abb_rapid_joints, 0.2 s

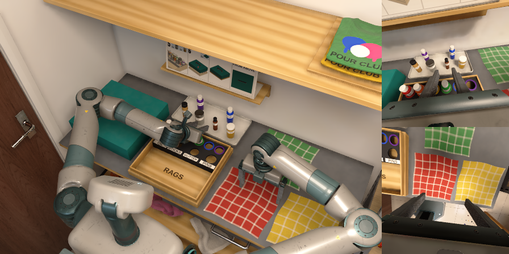R joints 101 48 -83 125 -76 98 -101, 476 -216 195, 0 0 -100, 0 -100 0, 128. L joints 94 37 -102 125 34 -83 97, 681 143 139, 79 0 -62, 0 -100 0, 41. Torso joints 624. Base. Camera -209 -431 1404, 52 37 -77, 51 -86 -7
T_ROB_R: MoveAbsJ [100.6,47.8,-82.9,125.0,-75.5,98.0,-101.2], vmax, fine, tool0;
T_ROB_R: g_MoveTo 128.0;
T_ROB_L: MoveAbsJ [94.1,37.2,-102.1,125.4,34.3,-82.6,96.9], vmax, fine, tool0;
T_ROB_L: g_MoveTo 40.8;
Set_torso [624.1];
Set_base [0.0,0.0,0.0];

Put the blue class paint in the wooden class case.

T_ROB_R: MoveAbsJ [100.6,47.8,-82.9,125.0,-75.6,98.0,-101.3], vmax, fine, tool0;
T_ROB_L: MoveAbsJ [93.7,34.3,-101.3,118.1,35.3,-79.2,94.1], vmax, fine, tool0;
Set_base [0.0,-0.1,0.0];
